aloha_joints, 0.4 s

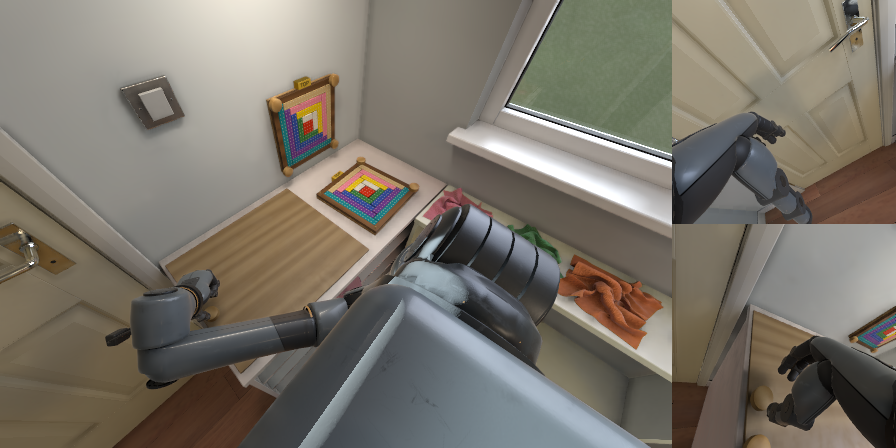R joints 14 7 -50 104 -22 -104 80, 480 -37 66, -1 -1 -100, 83 -56 0, 43, tips 17 16 123, 26 76 124, 6 76 124, -13 40 67. L joints 1 45 24 119 49 -90 5, 495 472 235, 0 0 -100, -100 0 0, 96, tips 17 13 122, 29 -106 123, 6 -107 125, -18 -107 121. Torso joints 690. Base. Head -50 51. Camera 99 -58 639, 40 -49 -78, -77 -64 0
[0.011, 0.787, 0.411, 2.069, 0.861, -1.566, 0.093, 1.00, 0.017, 0.013, 0.122, 0.029, -0.106, 0.123, 0.006, -0.107, 0.125, -0.018, -0.107, 0.121, 0.242, 0.127, -0.865, 1.813, -0.391, -1.813, 1.400, 0.45, 0.017, 0.016, 0.123, 0.026, 0.076, 0.124, 0.006, 0.076, 0.124, -0.013, 0.040, 0.067, 0.690, 0.000, 0.000, 0.000, -0.878, 0.888]

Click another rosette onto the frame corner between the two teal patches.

[0.012, 0.788, 0.412, 2.068, 0.862, -1.566, 0.093, 1.00, 0.017, 0.013, 0.122, 0.029, -0.106, 0.124, 0.006, -0.107, 0.125, -0.018, -0.107, 0.121, 0.241, 0.109, -0.886, 1.770, -0.404, -1.787, 1.432, 0.45, 0.017, 0.016, 0.123, 0.026, 0.077, 0.124, 0.006, 0.076, 0.124, -0.013, 0.041, 0.066, 0.690, 0.000, 0.000, 0.000, -0.876, 0.888]
